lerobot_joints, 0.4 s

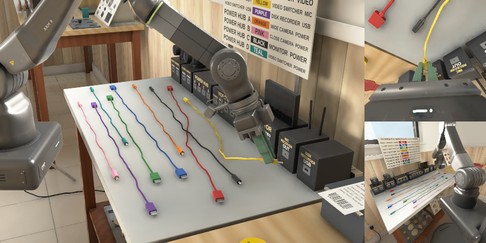R joints 9 53 71 -10 29 19, 732 -185 75, 43 -15 -89, 33 94 0, 10. Torso joints 430. Camera 549 -1052 534, -1 92 -40, 100 1 0
{"j1.pos": 8.5, "j2.pos": 53.0, "j3.pos": 71.1, "j4.pos": -10.2, "j5.pos": 29.3, "j6.pos": 18.6, "grip.pos": 9, "t1.pos": 429.7}

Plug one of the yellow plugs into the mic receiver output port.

{"j1.pos": 9.3, "j2.pos": 51.7, "j3.pos": 70.4, "j4.pos": 5.5, "j5.pos": 31.2, "j6.pos": -10.3, "grip.pos": 0, "t1.pos": 429.7}
